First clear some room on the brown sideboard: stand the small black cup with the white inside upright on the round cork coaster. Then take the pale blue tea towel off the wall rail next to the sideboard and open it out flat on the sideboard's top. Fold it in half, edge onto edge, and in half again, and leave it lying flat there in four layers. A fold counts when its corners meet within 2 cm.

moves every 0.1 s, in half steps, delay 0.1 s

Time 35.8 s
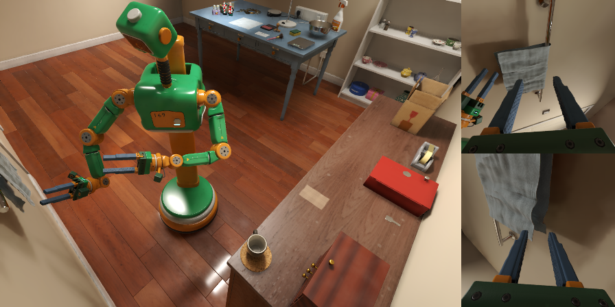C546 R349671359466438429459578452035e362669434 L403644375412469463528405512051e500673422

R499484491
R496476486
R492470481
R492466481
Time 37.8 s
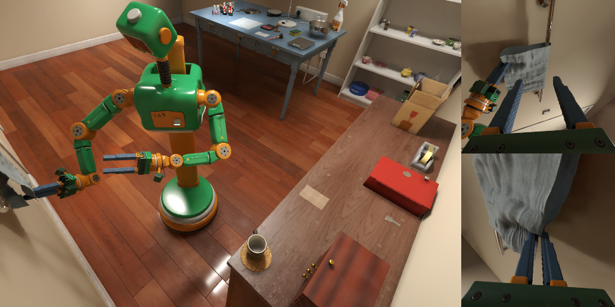C546 R346658353466439429459578453002e357662434 L403644375412469463528405512051e500673422

hold
hold
hold
hold
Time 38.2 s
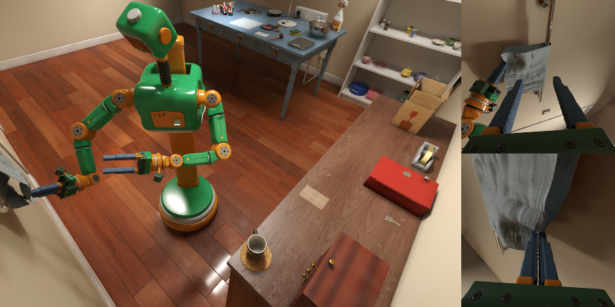C546 R346658353466439429459578453002e357662434 L403644375412469463528405512051e500673422

hold
R507496507501498502500
R516494513502496503500
R529490522505492504500
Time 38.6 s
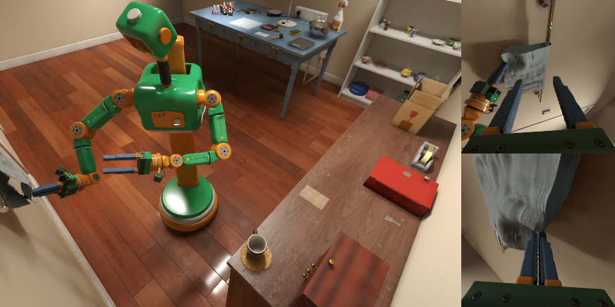C546 R347658354467439428459578453002e356661434 L403645375412469463528405512051e500673422

R540484529506488506500
R549480535505486508500
R555478536505484508500
R555472536507482507500
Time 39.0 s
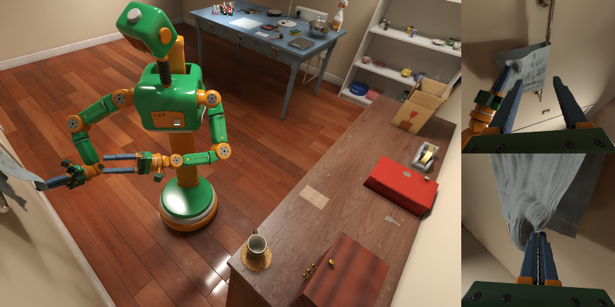C546 R356655360475443422460579454002e351657439 L403644375412469464529405512051e500673422

R555464536507484507500
R552460535505484508500
R551458534505484508500
R546460530504486507500
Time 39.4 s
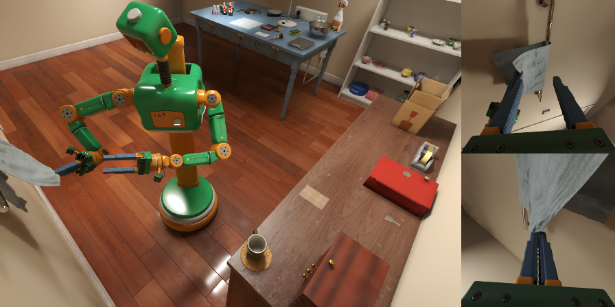C546 R367647367488447416462581455002e346648445 L403644375412469464529405512051e500673422

R538464525504490507500
R528474517502492506500
R519484511499494503500
R510492508
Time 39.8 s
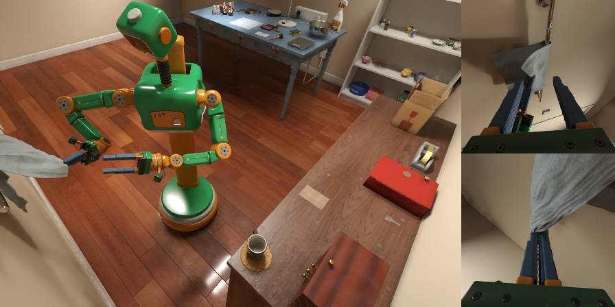C546 R374641372495450414462581455002e344641449 L403644375412469463529405512051e500673422

hold
hold
hold
R501500502501500502500
